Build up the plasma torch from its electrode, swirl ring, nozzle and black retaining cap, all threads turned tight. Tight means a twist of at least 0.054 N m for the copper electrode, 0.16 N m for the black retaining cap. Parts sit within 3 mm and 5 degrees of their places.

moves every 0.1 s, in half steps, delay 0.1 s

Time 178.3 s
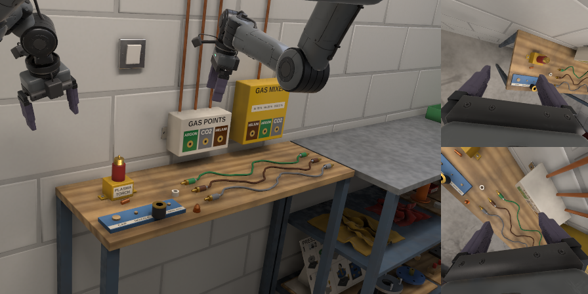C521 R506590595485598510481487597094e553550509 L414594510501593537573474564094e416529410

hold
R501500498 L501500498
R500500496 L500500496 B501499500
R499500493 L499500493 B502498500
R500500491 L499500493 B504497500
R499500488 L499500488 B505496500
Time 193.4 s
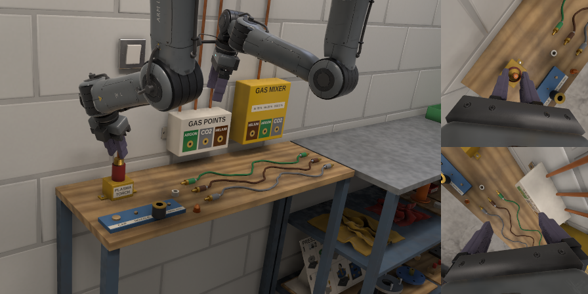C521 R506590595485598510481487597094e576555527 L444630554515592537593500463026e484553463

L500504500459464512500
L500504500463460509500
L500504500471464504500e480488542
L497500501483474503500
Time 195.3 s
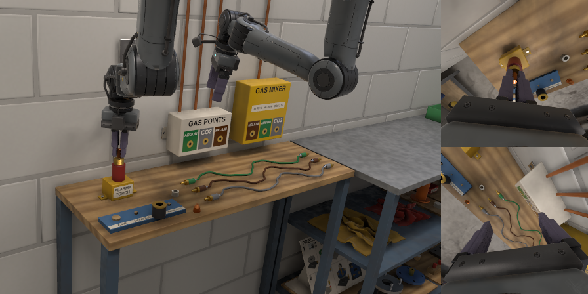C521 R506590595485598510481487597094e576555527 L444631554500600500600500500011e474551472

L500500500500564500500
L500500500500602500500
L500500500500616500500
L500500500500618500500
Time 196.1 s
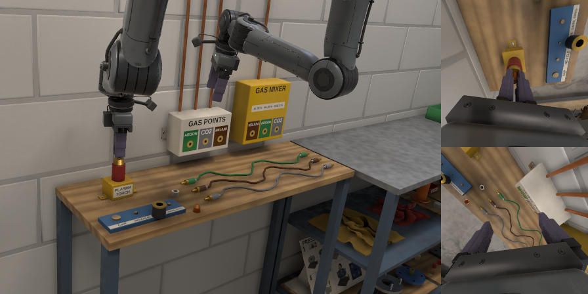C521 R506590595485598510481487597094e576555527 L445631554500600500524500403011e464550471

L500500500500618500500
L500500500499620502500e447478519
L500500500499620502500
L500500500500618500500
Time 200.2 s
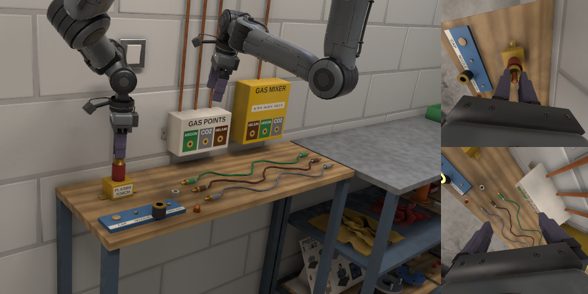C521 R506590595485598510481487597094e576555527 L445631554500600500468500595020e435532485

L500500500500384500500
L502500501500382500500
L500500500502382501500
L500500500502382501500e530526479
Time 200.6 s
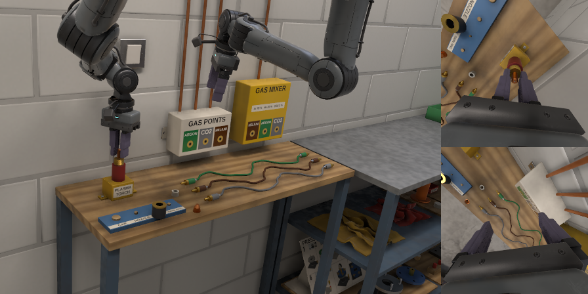C521 R506590595485598510481487597094e576555527 L445631554500600500403500523020e441538481

L500500500500384500500
L501500503500384500500
L500502500500382500500
L501500498500382500500
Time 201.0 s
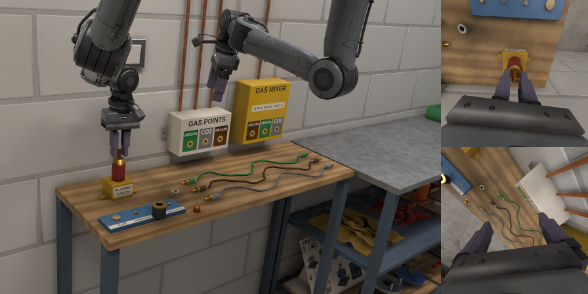C521 R506590595485598510481487597094e576555527 L444631554500600500415500448020e449544476

L500500500502384501500
L500500500502384501500
L500500500500382500500
L501500503500384500500
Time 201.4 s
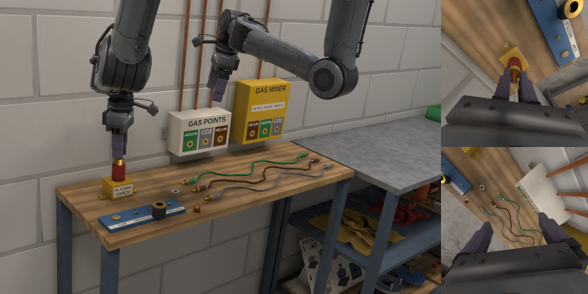C521 R506590595485598510481487597094e576555527 L444631554500600500500500400020e460549472

L499500502499384502500
L500498500501384503500e527504495
L500500500501384503500
L499500502500384500500
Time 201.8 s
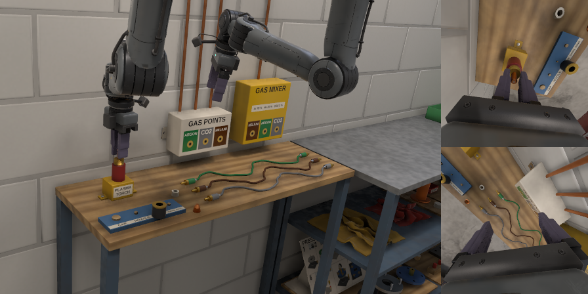C521 R506590595485598510481487597094e576555527 L445631554500600500570500429020e469551470

L502500501500384500500
L500500500499382502500
L497500501499386502480
L499500502499424502500
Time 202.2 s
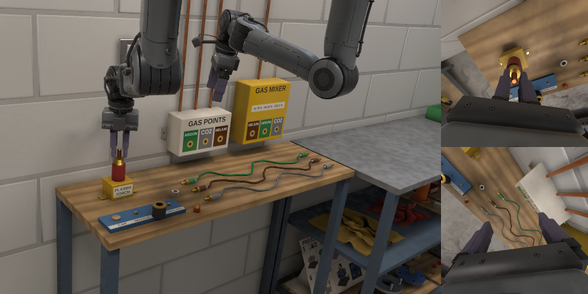C521 R506590595485598510481487597094e576554527 L445631554500600500598500522020e475550473

L500500500499470502500
hold
hold
hold
L500500500500504500500
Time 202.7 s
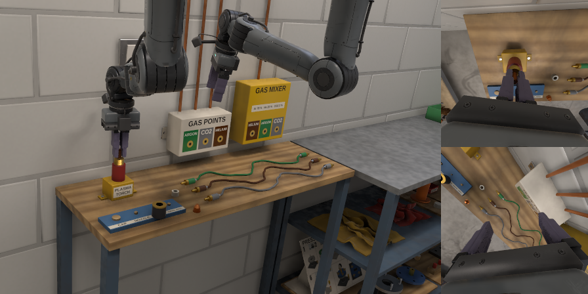C521 R506590595485598510481487597094e576554527 L444631554500600500590500545011e478550476

L500500500500542500500e498504495
L500500500500588500500
L500500500500612500500
L500500500500618500500
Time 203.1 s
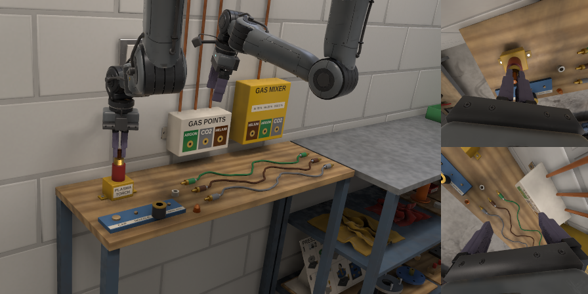C521 R506590595485598510481487597094e576555527 L444631554500600500599500513011e477551474

L500500500500618500500
L500500500500618500500
L500500500500620500500
L500500500499620502500e461496495
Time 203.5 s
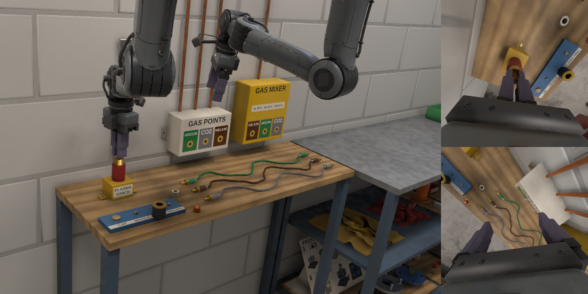C521 R506590595485598510481487597094e576555527 L444631554500600500580500439011e471551471

L500500500499618502500
L500500500500618500500
L500500500500618500500
L500500500500618500500e451484515
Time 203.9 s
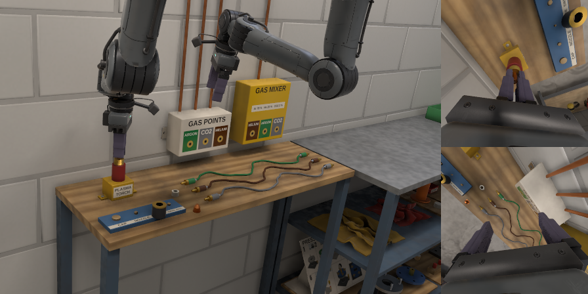C521 R506590595484598510481487597094e576555527 L444631554500600500490500400011e463550471

L500500500500620500500
L500500500499618502500
L500500500501618503500
L500500500500618500500
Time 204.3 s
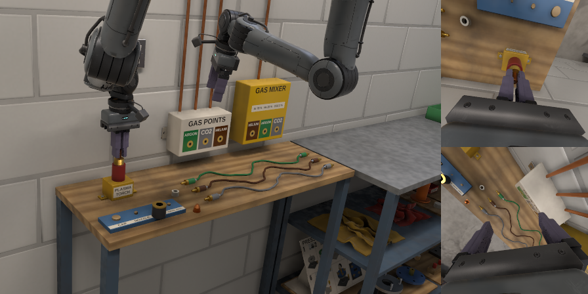C521 R506590595485598510481487597094e576555527 L444631554500600500416500446011e453546474

L502500501500618500500
L502500501500618500500
L502500501500618500500
L502500501500618500500
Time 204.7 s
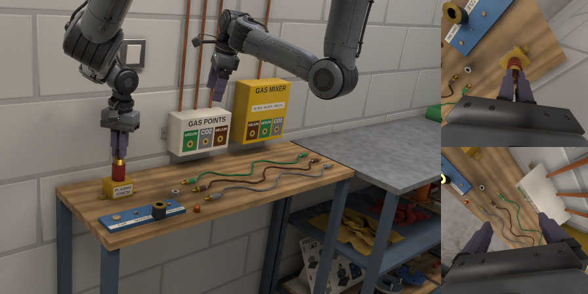C521 R506590595484598510481487597094e576555527 L444631554500600500402500521011e443540479

L502500501500616500500
L502500501500616500500
L502500501500618500500
L502500501500618500500
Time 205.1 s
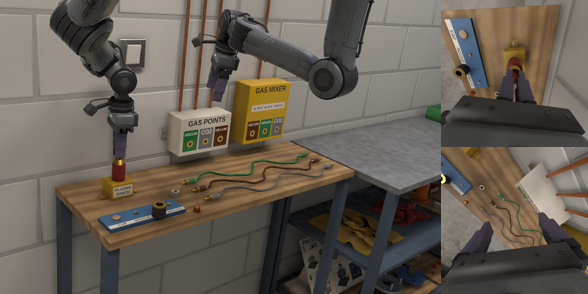C521 R506590595485598510481487597094e576555527 L444631554500600500466500594011e437534484

L502500501502618501500
L502500501502618501500
L500500500500616500500
L500500500500618500500
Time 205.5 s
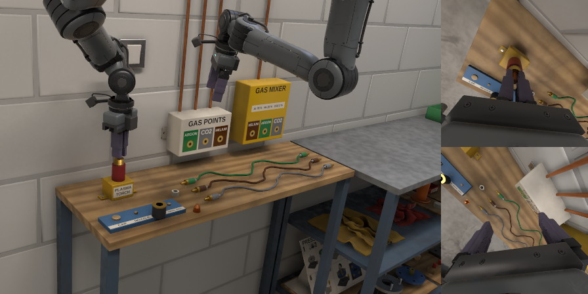C521 R506590595485598510481487597094e576555527 L444631554500600500543500590011e432528489

L500500500500618500500
L500500500499614502500
L500500500499576502500
L500500500500530500500
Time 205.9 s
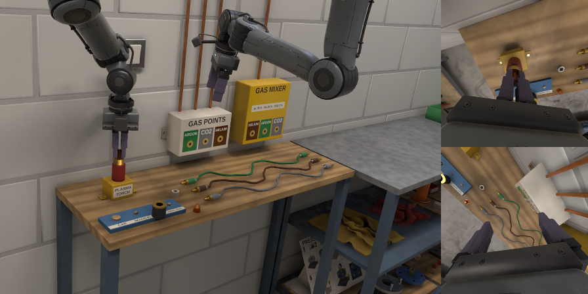C521 R506590595485598510481487597094e576555527 L444631554500600500599500513011e429521494

hold
hold
L500500500500500500510
L500500500500500500509
hold
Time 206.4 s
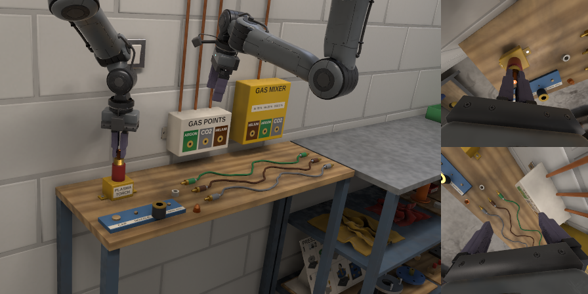C521 R506590595485598510481487597094e576555527 L444631554500600500600500499011e429520494

hold
L500500500500496500500
L500500500500460500500
L500500500500412500500
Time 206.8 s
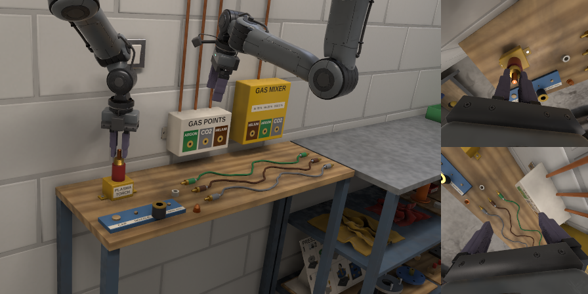C521 R506590595485598510481487597094e576555527 L444631554500600500600500504020e429520494

L501500498500388500500
L500500500500382500500
L498500499500382500500
L500500500500382500500
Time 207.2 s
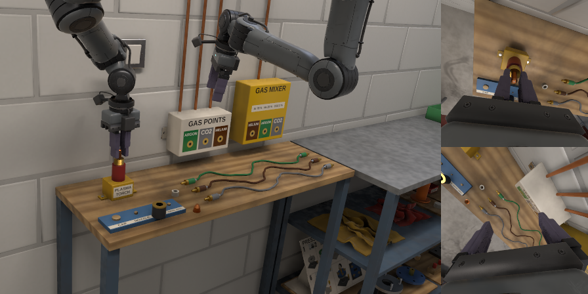C521 R506590595485598510481487597094e576555527 L445631554500600500563500577020e431526490

L500500500500382500500
L500500500500382500500
L500500500500382500500
L500502500500384500500
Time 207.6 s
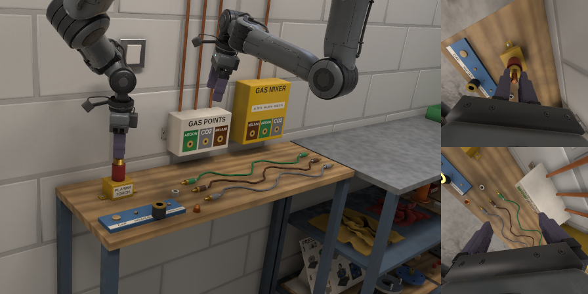C521 R506590595485598510481487597094e576555527 L444631554500600500479500598020e435532485

L502502501500384500500
L502500501500382500500
L500500500500382500500
L498500499500382500500
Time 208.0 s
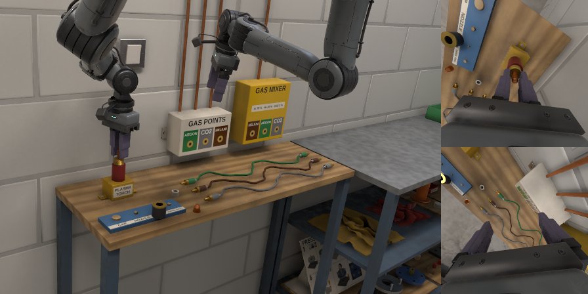C521 R506590595485598510481487597094e576555527 L445631554500600500410500544020e441538481

L500500500500382500500
L502500501500384500500
L502500501499384502500
L500500500499384502500
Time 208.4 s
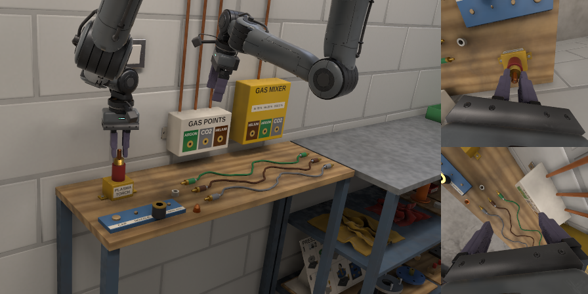C521 R506590595485598510481487597094e576555527 L444631554500600500409500457020e450544476

L500500500502382501500
L500500500502382501500
L500500500500384500500
L501500503500384500500
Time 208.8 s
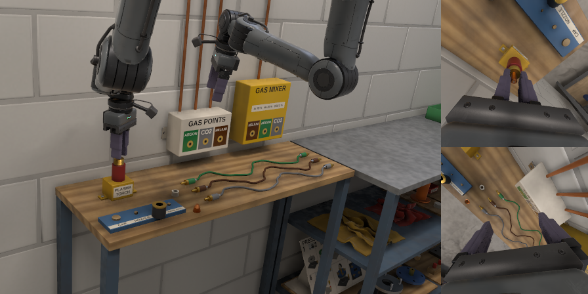C521 R506590595485598510481487597094e576555527 L445631554500600500477500403020e461549471

L499500502501384503500
L499500502501384503500e526504497
L500500500500384500500
L499500502500382500500
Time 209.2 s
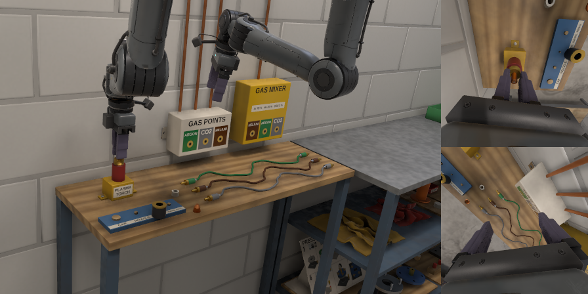C521 R506590595485598510481487597094e576555527 L444631554500600500562500421020e469551470

L502500501500382500500
L500500500499384502500
L498500499499384502500e521496517
L500500500499386502480
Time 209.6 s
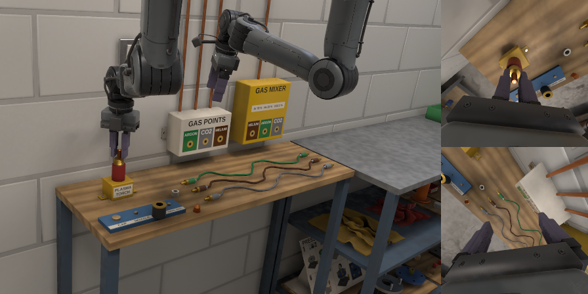C521 R506590595485598510481487597094e576555527 L445631554501600500600499499020e476551473

L498500499499424502500e509496509
L499498502500472500500
L498500499500496500500
hold
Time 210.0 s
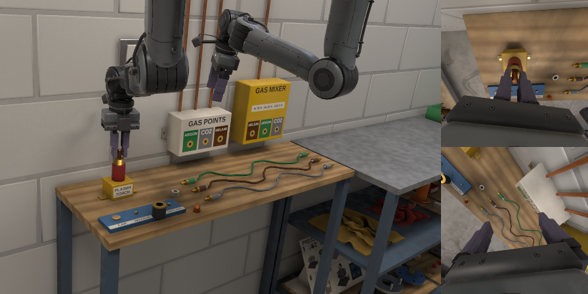C521 R506590595485598510481487597094e576555527 L444631554500600500590500544012e478550476

hold
L500500500500504500500
L500500500500540500500
L500500500500588500500
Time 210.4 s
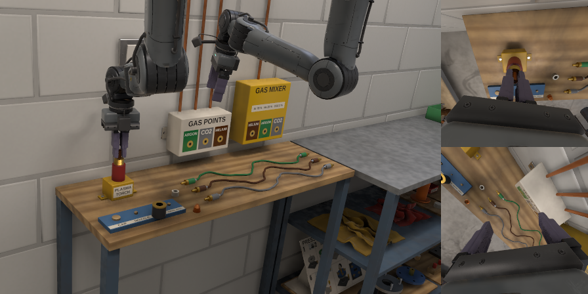C521 R506590595485598510481487597094e576555527 L444631554500600500590500543011e478550476

L499500502502612501500
L499500502502618501500
L500500500499620502500
L500500500499620502500
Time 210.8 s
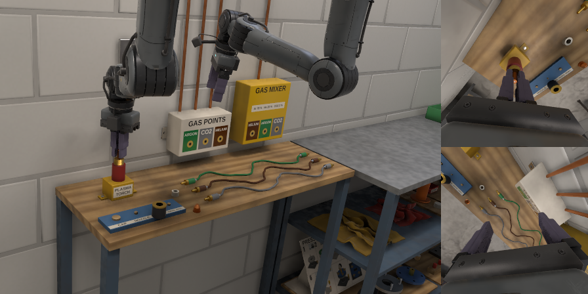C521 R506590595485598510481487597094e576555527 L444631554500600500591500459011e474551472

L502500501500620500500
L502500501500618500500
L502500501500618500500
L502500501500618500500e457490506
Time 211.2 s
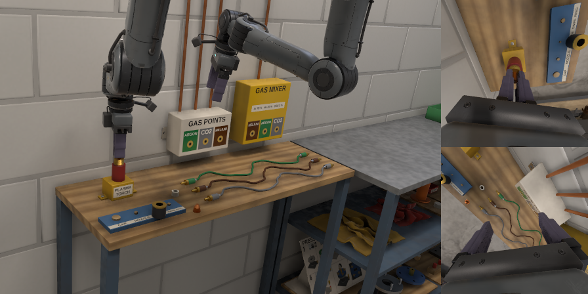C521 R506590595484598510481487597094e576555527 L444631554500600500534500406011e467551470

L502500501499618502500
L502500501499618502500
L502500501500616500500
L502500501500616500500
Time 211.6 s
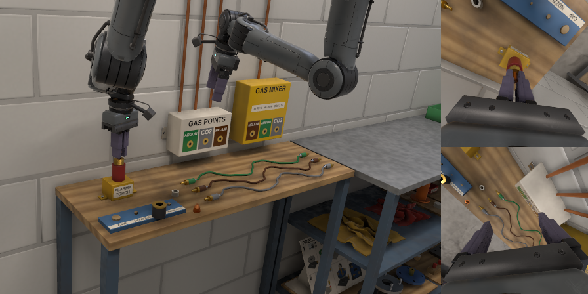C521 R506590595484598510481487597094e576555527 L444631554500600500438500421011e458548473

L502500501500618500500
L502500501500618500500e447470524
L500500500500616500500
L500500500500616500500
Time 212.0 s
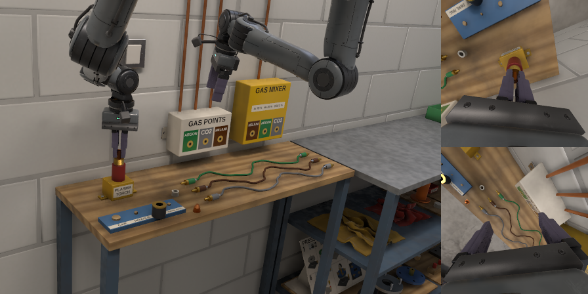C521 R506590595484598510481487597094e576555527 L444631554500600500401500488011e447543477

L500500500500618500500
L500500500500618500500
L500500500502616501500
L500500500502616501500
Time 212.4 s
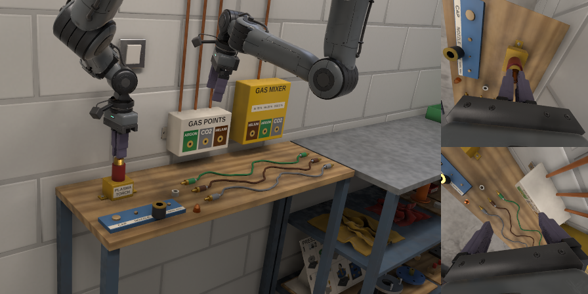C521 R506590595485598510481487597094e576555527 L444631554500600500437500578011e439536482

L500500500499618502500
L500500500499618502500
L500500500500618500500
L500500500500616500500
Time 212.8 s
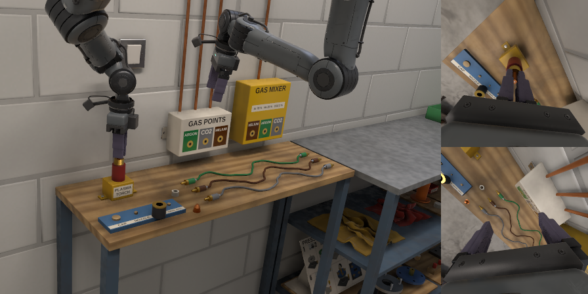C521 R506590595485598510481487597094e576555527 L445631554500600500522500598011e434530487

L500500500500616500500
L500500500502618501500
L500500500502618501500
L500500500499616502500
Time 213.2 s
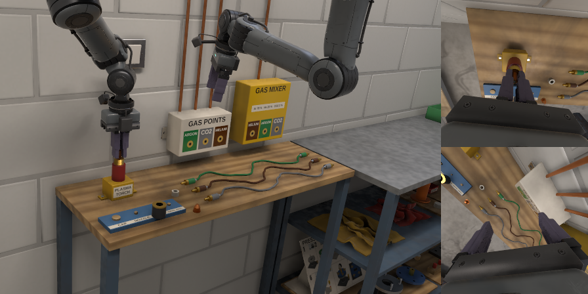C521 R506590595485598510481487597094e576555527 L445632554500600501590500544012e430524491

L500500500499578502500
L500500500500530500500
hold
hold
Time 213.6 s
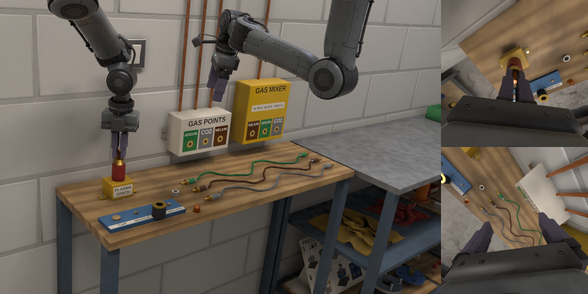C521 R506590595485598510481487597094e576555527 L444632554500600501600500500011e429520494

L500500500500500500512
hold
hold
hold
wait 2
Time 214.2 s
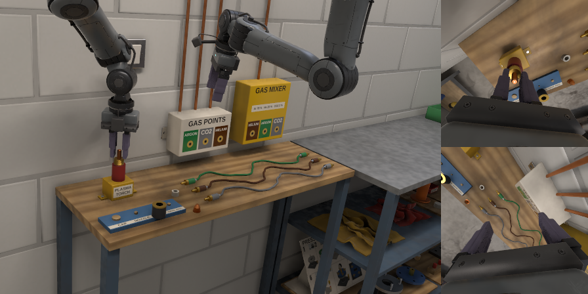C521 R506590595485598510481487597094e576555527 L444632554500600500600500500023e429520494

L500496500
L500492500
L500484500
L504472502
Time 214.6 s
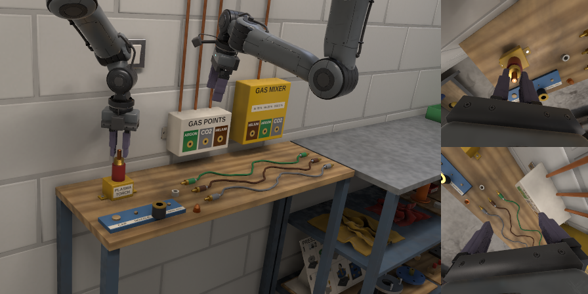C521 R506590595485598510481487597094e576555527 L444630554500600501600500500023e428520494

L512466503502500501511
L532472508504500500500
L554484512509500500500
L579498520513500500500
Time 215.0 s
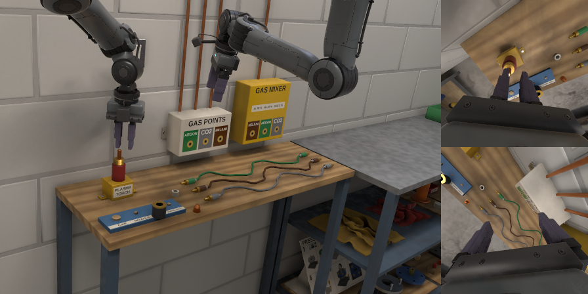C521 R506590595484598510481487597094e576555527 L449624555500600503600500500031e426518493

L595512523516500499500
L603524526518500500500
L599538525520500500500
L587552521520500500500
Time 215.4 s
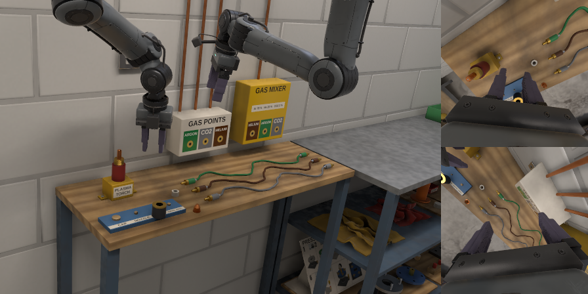C521 R506590595485598510481487597094e576555527 L470628560500599516600500500034e431522494

L567566516518500500500
L548580511518502500500
L530584507518502500500
L516578503513500500500
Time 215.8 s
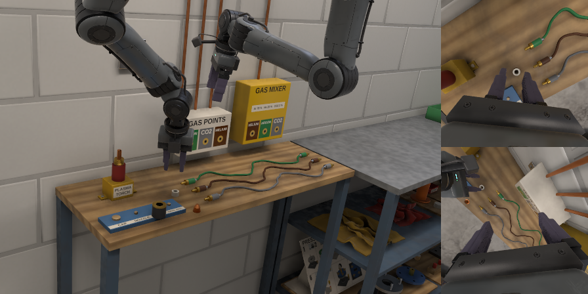C521 R506590595485598510481487597094e576555527 L484643564500596528600500499034e443531495

L505560503509500500500
L499536502
L498518499503500499500
hold
